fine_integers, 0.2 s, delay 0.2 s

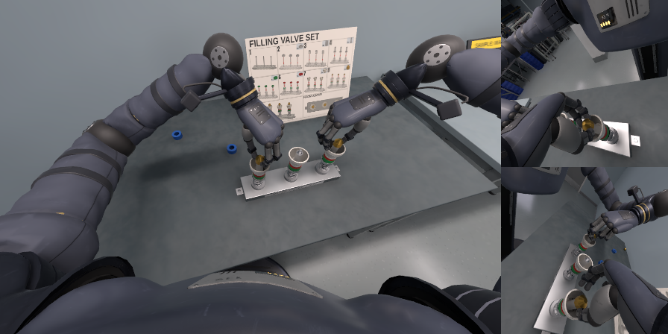R 441 -202 158, 1 0 -100, -15 99 0, 34, tips 6 19 124, 23 67 125, 7 67 125, -10 40 66, -21 40 59. L 383 -4 159, -1 -1 -100, 60 80 -1, 12, tips 19 -35 123, 24 -64 125, 4 -59 123, -10 -43 56, -22 -42 51. Base. Camera 124 3 504, 55 3 -83, 6 -100 0
44120,-20210,15804,-2350,31245,-54,3360,576,1876,12433,2337,6746,12518,662,6727,12502,-967,4038,6616,-2141,3953,5939,38308,-399,15885,-10000,-29759,211,1185,1877,-3508,12262,2360,-6441,12467,446,-5944,12292,-1011,-4297,5618,-2181,-4151,5128,0,0,0

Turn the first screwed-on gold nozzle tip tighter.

43549,-23164,15894,-2613,31302,-55,2203,1779,2872,12366,2377,6685,12464,665,6735,12499,-968,4041,6629,-2082,3956,5860,37841,-449,15760,-7802,-30411,53,1791,1915,-3144,12292,2351,-6754,12451,437,-6303,12268,-1060,-4259,5559,-2110,-4061,5214,-6,0,-2
